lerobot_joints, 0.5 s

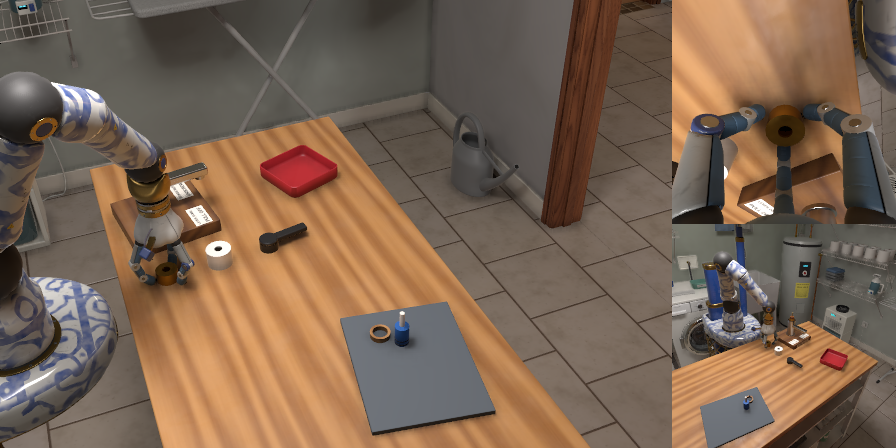R joints 44 25 70 137 -38 41 -72, 348 87 855, 0 -1 -100, -58 81 -1, 52, tips 0 -33 146, 29 17 147, -31 18 146. Torso joints 474. Base. Camera 238 -1134 1847, 28 75 -60, 93 -38 -3
{"j1.pos": 44.4, "j2.pos": 24.8, "j3.pos": 69.6, "j4.pos": 136.8, "j5.pos": -37.8, "j6.pos": 41.0, "j7.pos": -71.8, "grip.pos": 36, "thumb_x.pos": 0.0, "thumb_y.pos": -32.7, "thumb_z.pos": 146.3, "index_x.pos": 28.9, "index_y.pos": 16.7, "index_z.pos": 146.5, "middle_x.pos": -30.9, "middle_y.pos": 17.6, "middle_z.pos": 146.4, "t1.pos": 473.8, "forward.pos": 0.0, "left.pos": 0.0, "turn_left.pos": 0.0}

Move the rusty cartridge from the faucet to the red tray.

{"j1.pos": 54.5, "j2.pos": 20.7, "j3.pos": 80.2, "j4.pos": 134.9, "j5.pos": -30.0, "j6.pos": 46.1, "j7.pos": -78.6, "grip.pos": 30, "thumb_x.pos": 0.0, "thumb_y.pos": -28.7, "thumb_z.pos": 146.3, "index_x.pos": 24.9, "index_y.pos": 14.7, "index_z.pos": 146.5, "middle_x.pos": -25.9, "middle_y.pos": 14.6, "middle_z.pos": 147.0, "t1.pos": 473.8, "forward.pos": -0.2, "left.pos": 0.0, "turn_left.pos": 0.0}
